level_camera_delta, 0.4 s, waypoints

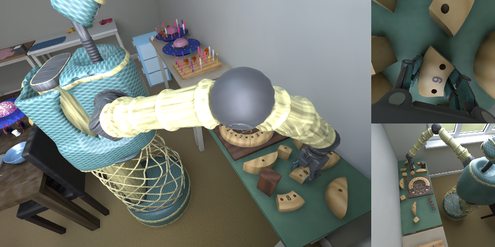R 400 781 399, 0 100 0, 38 0 -92, 59. Base. Camera 803, -11 71 70, 99 15 0

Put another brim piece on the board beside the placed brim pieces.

R494435519500504500491 B500500500
